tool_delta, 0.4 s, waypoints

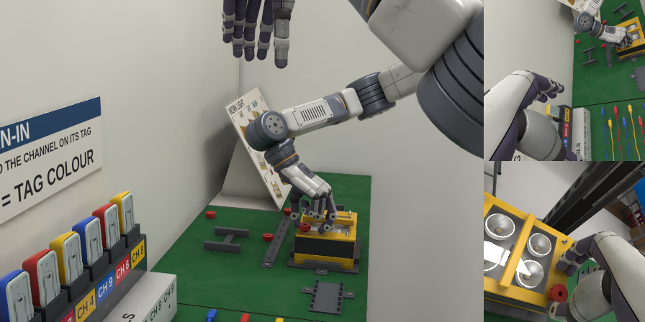R 156 447 1193, -1 100 0, 92 1 -39, 40, tips 14 17 125, 24 72 125, 7 72 125, -10 40 66, -21 39 59. L 35 59 778, 0 100 0, 22 0 -98, 96, tips 15 12 123, 21 -106 124, 4 -106 125, -13 -107 122, -28 -104 102. Base. Camera 538, 0 25 97, 100 -2 0

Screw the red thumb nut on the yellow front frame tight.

R507511500500500500486t501510499i500500500m500500500r500500500l500500500 L501500500 B500500500
